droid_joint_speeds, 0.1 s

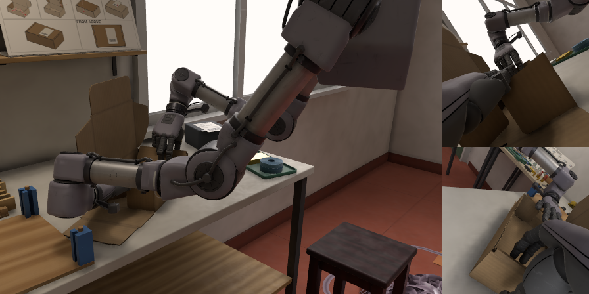R joints 20 -1 94 42 -108 -75, 488 -146 56, 1 6 -100, -1 100 6, 48, tips 15 21 124, 24 83 125, 5 85 125, -11 41 64, -27 38 60. L joints 27 3 62 76 -90 -86, 515 74 10, -5 -59 -81, -9 81 -58, 29, tips 51 -105 74, 30 -143 97, 5 -154 102, -20 -145 97, -44 -121 86. Torso joints 454. Base. Camera 9 912 472, 28 -91 -31, -95 -30 3

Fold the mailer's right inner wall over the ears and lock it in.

[0.04, -0.07, -0.01, -0.14, -0.07, -0.03, 0.53, 0.000, 0.009, 0.000, 0.000, 0.000, 0.000, 0.000, 0.000, 0.000, 0.000, 0.000, 0.000, 0.000, 0.000, 0.000, 0.00, 0.00, 0.02, 0.00, -0.01, 0.01, 0.68, 0.000, 0.000, 0.000, 0.000, 0.000, 0.000, 0.000, 0.000, 0.000, 0.000, 0.000, 0.000, 0.000, -0.010, 0.001, 0.000, 0.000, 0.000, 0.00]
